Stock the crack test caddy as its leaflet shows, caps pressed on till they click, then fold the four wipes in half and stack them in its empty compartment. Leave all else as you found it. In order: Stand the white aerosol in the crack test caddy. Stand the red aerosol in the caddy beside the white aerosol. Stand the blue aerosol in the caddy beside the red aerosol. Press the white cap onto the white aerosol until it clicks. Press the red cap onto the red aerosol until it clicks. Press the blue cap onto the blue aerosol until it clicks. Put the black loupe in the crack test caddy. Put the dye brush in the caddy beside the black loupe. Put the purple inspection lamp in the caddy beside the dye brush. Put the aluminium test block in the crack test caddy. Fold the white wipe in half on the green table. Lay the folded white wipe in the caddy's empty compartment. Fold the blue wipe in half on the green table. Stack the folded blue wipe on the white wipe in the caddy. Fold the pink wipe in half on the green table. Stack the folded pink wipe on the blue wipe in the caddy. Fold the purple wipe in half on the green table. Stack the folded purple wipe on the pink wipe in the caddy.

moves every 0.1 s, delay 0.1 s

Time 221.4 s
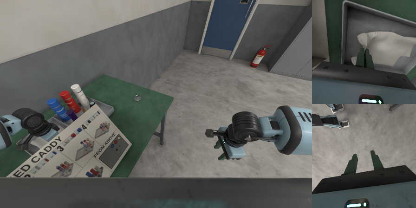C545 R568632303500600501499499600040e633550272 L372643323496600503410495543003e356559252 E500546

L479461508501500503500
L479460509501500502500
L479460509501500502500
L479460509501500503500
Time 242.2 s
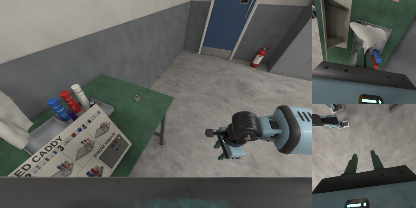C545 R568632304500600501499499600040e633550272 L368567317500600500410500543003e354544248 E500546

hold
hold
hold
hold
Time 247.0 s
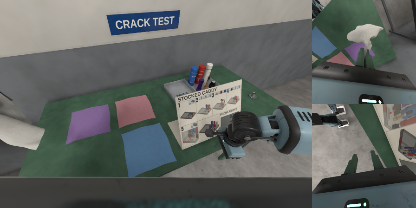C545 R568632304500600500499500600040e630550274 L368567317500600500410500543003e352544246 E500546

B492538540
B493537540
B493536538
B493535537
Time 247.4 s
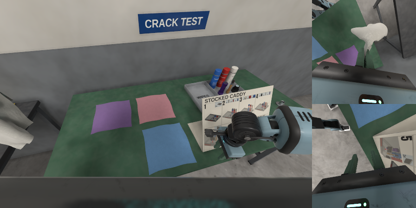C545 R568632304500600500499500600040e630550274 L368567317500600500410500543003e352544246 E500546

B493534535
B494532533
B495529530
B495526527
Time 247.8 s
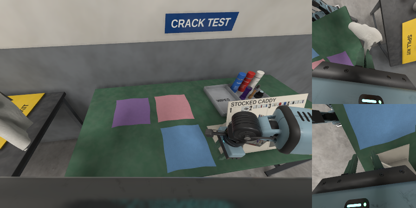C545 R568632304500600501499499600040e633550272 L368567318500600500410500543003e354544248 E500546

B496522523
B497518520
B497515516
B498511511
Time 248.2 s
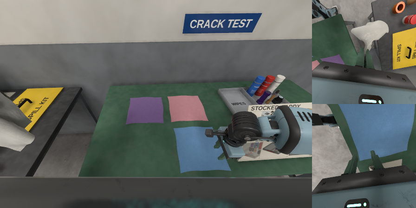C545 R568632304500600501499499600040e633550272 L368567318500600500410500543003e354544248 E500546

B499507507
hold
hold
hold
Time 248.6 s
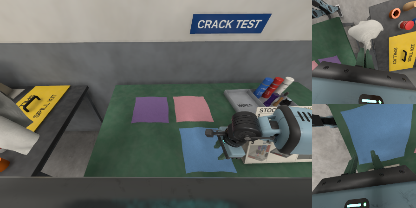C545 R568632304500600501499499600040e633550272 L368567318500600500410500543003e354544248 E500546

hold
L506501500
L516501501
L529502503
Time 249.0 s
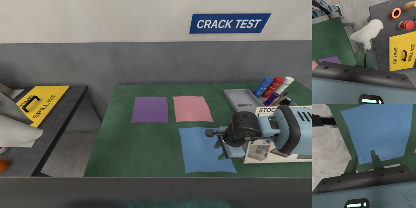C545 R568632304500600501499499600040e633550272 L369567318500600500410500543003e354544249 E500546

L539502504
L547503505
L552503505
L553503505e510499527
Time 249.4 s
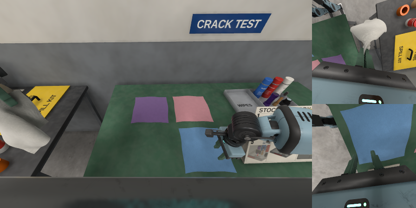C545 R568632304500600501499499600040e633550272 L385568319500600500410500543003e356545255 E500546

L553503505e511494527
L553503505e513489528
L554504505e516487529
L554503506e519488531
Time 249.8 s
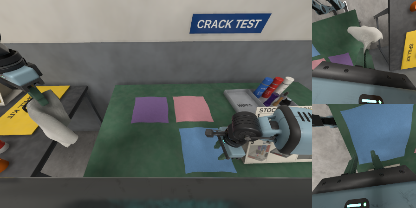C545 R568632304500600500499500600040e633550272 L408569321500600500410500543003e361543267 E500546

L553503506e521486531
L553504505e524489533
L553502505e528492534
L553503505
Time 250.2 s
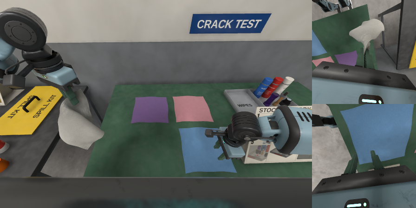C545 R568632304500600500499500600040e633550272 L431570323500600499410500543003e370537281 E500546

L553503505
L553503505
L553503505501500500500
L553503505
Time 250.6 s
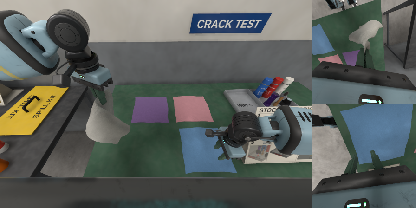C545 R568632304500600501499499600040e633550272 L455572325500600499410500543003e386535296 E500546

L552504505e543495522
L549504505e541495518
L543502504
L531502503
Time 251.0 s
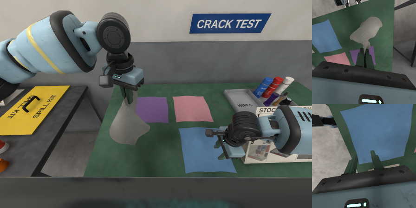C545 R568632304500600501499499600040e633550272 L474573327499600500410500543003e404533306 E500546

L519501502
L509500501
hold
L500500500
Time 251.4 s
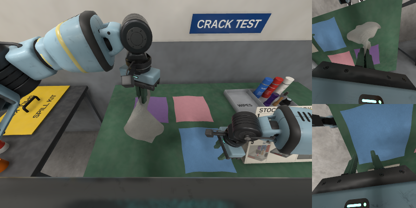C545 R568632304500600501499499600040e633550272 L487574328500600500410500543003e413533309 E500546

hold
hold
hold
L499500500
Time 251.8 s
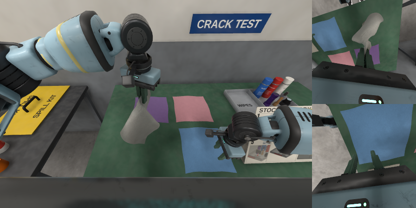C545 R568632304500600501499499600040e633550272 L487574328500600500410500543003e413533309 E500546

hold
L499500500
hold
hold
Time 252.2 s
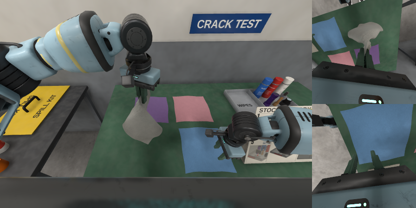C545 R568632304500600501499499600040e633550272 L487574328500600500410500543003e413533309 E500546

hold
hold
L503500499500504500500
L507501499500508500500
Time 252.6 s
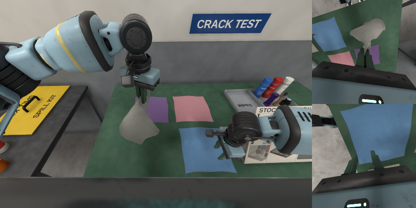C545 R568632304500600501499499600040e633550272 L487574328500600500410500543003e413533309 E500546

L511501499500513500500
L514501499500517500500
L514501498500519500500
L514502498500519500500
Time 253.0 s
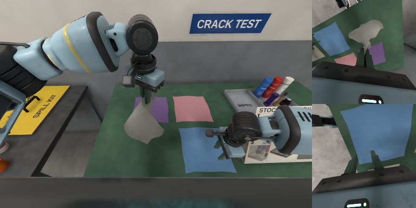C545 R568632304500600501499499600040e633550272 L491574328500600500419500559003e417534310 E500546

L514502498500519500500
L515501498500519500500
L515501499500518500500
L515501499500518500500e513498501
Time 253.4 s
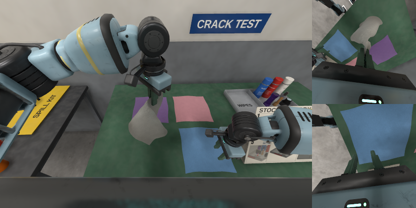C545 R568632304500600501499499600040e633550272 L497575327500600500439500579003e423535311 E500546

L515502498500519500500
L514501498500519500500
L514502498499519500500
L514501499500518500500
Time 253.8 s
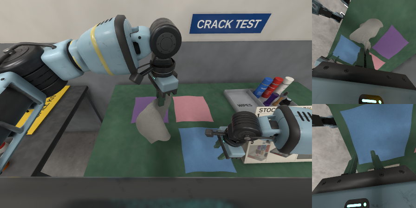C545 R568632304500600501499499600040e633550272 L503576326500600500463500593003e429535312 E500546

L513503499500518500500
L511504498500518500500
L507508498500514499500
L504513499500509499500
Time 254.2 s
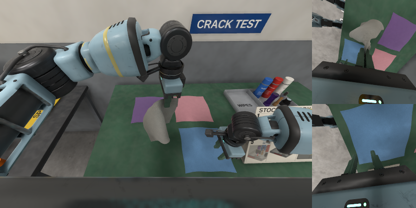C545 R568632304500600501499499600040e633550272 L509577326500600500490500600003e434536313 E500546

L499518499500505500500
L496520499
L492521500
L489521500e488509500
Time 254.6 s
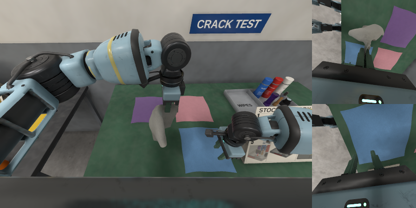C545 R568632304500600501499499600040e633550272 L509584325500600500499500600003e433540313 E500546

L483522499e482509499
L477523499
L473523499
L472523499
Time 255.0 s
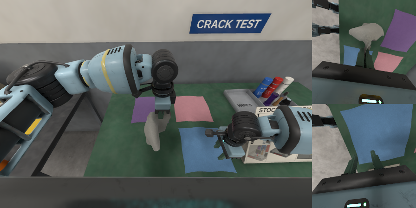C545 R568632304500600501499499600040e633550272 L502594325500600500499500600003e426545313 E500546

L472522499
L472523499
L472523499
L472523499
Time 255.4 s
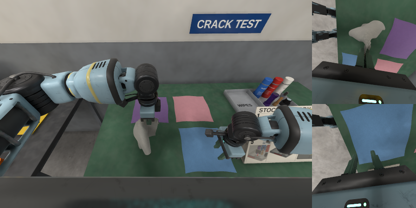C545 R568632304500600501499499600040e633550272 L490604325500600500499500600003e414551310 E500546

L472522500
L472523500
L473523499e477507489
L473523498
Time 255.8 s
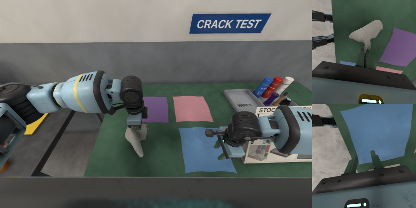C545 R568632304500600501499499600040e633550272 L478614325500600500499500600003e402556306 E500546

L473523499
L472524499499500501500
L472523499
L473523498500500500500
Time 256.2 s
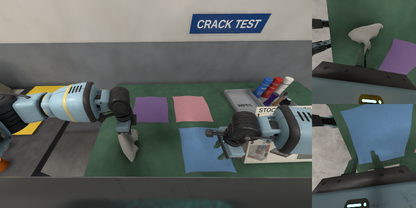C545 R568632304500600501499499600040e633550272 L466624324500600500499500600003e393560300 E500546

L473524498
L473524498
L473523499
L473523499
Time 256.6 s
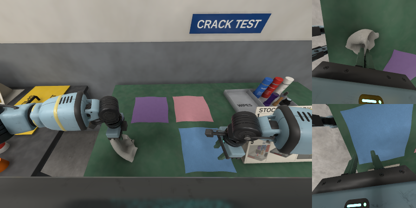C545 R568632304500600501499499600040e633550272 L454634323500600500499500600003e385564293 E500546

L473523498
L474523498
L479518499e490501491
L485512500
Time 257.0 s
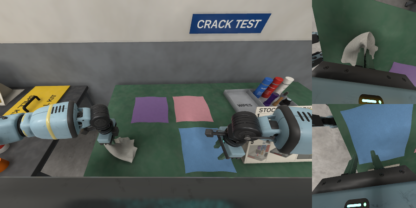C545 R568632304500600501499499600040e633550272 L443644323500600500499500600003e378567286 E500546

L493506500
hold
hold
hold
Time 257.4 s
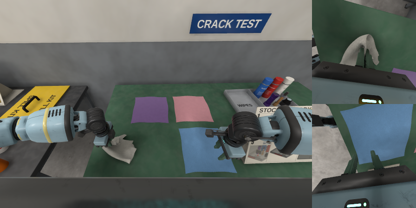C545 R568632304500600501499499600040e633550272 L438648322500600500498500600003e376566284 E500546

hold
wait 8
R493500502 L495499500
R484499504500500500504 L489499501
R473498508 L483498502
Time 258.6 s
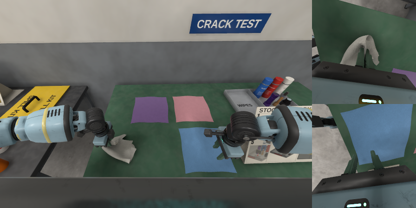C545 R565632304500600501499499600042e632550273 L437647322500600500499500600003e376566284 E500546

R463498511500500500504 L481498501
R455498513 L480498501
R451498514500500500503e461501540 L480498501
R449498514 L481498502
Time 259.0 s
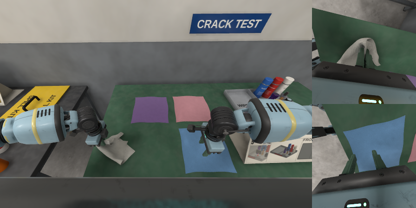C545 R549631309500600500499500600051e622552287 L429646323500600500498500600003e372564280 E500546

R449497515500500500504 L481498502
R450498514 L480499501
R449497514500500501503 L481498501
R449497514e453502522 L484497501
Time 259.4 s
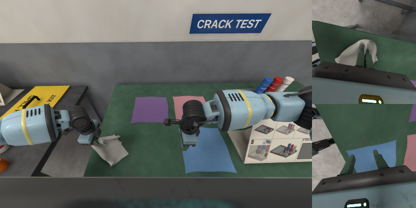C545 R527630315500600500499500600058e602553302 L421646324500600500498500600003e368562276 E500546

R450498514e453501519 L487498501
R453500513
R455502511 L498500500
R458503509
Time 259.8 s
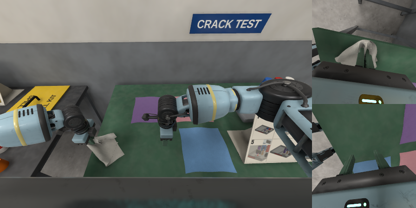C545 R506630321500600500499500600058e582555310 L416645324500600500498500600003e366561273 E500546

R461506507500500500503
R462508505
R462508505
R462508505
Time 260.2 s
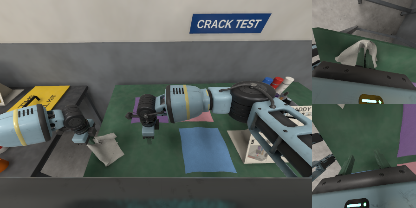C545 R488632324500600500499500600061e564558312 L416645324500600500498500600003e366561273 E500546

R463509505
R463508505
R465508505
R473506504
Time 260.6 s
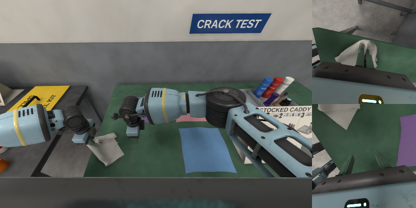C545 R472636326500600500499500600061e547562310 L416645324500600500498500600003e366561273 E500546

R482504503
R491502501
hold
hold
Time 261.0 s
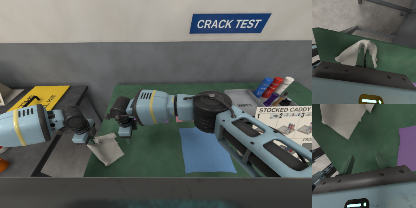C545 R465638327500600500499500600061e538564308 L416645324500600500499500600003e366561273 E500546

R506500497 L500503500499500500512
R512499494500500500503 L500506500499500500528
R518499491 L500507500
R522499488 L500505500501500500521
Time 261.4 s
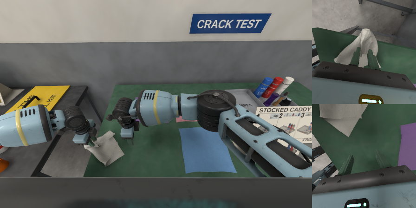C545 R469637325500600500499500600064e541563308 L416647324500600499498501600029e366562273 E500546

R523499487 L500499499
R522499487500500500504 L500491499500500500508
R522499488 L500481500
R522499488 L500473501500500500508
